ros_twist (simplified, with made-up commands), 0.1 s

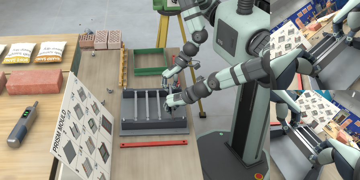R 414 19 81, 12 25 -96, 98 -19 7, 4, tips 13 32 104, 17 49 105, 3 47 106, -10 44 102. L 462 129 81, -5 -29 -96, -87 47 -10, 4, tips 13 -31 105, 17 -48 105, 3 -47 105, -11 -44 103. Base. Camera 996 1094 1065, -28 -73 -63, -92 40 -5

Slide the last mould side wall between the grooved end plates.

right_twist: {linear: {x: 0.020, y: -0.003, z: -0.013}, angular: {x: 0.00, y: 0.00, z: 0.00}}
right_gripper: {position: 0.000}
right_thumb: {thumb_x: 0.000, thumb_y: 0.000, thumb_z: 0.000}
right_index: {index_x: 0.000, index_y: 0.000, index_z: 0.000}
right_middle: {middle_x: 0.000, middle_y: 0.000, middle_z: 0.000}
right_ring: {ring_x: 0.000, ring_y: 0.000, ring_z: 0.000}
left_twist: {linear: {x: 0.019, y: -0.003, z: 0.003}, angular: {x: 0.00, y: 0.00, z: 0.00}}
left_gripper: {position: 0.000}
left_thumb: {thumb_x: 0.000, thumb_y: 0.000, thumb_z: 0.000}
left_index: {index_x: 0.000, index_y: 0.000, index_z: 0.000}
left_middle: {middle_x: 0.000, middle_y: 0.000, middle_z: 0.000}
left_ring: {ring_x: 0.000, ring_y: 0.000, ring_z: 0.000}
cmd_vel: {linear: {x: 0.000, y: 0.000}, angular: {z: 0.00}}
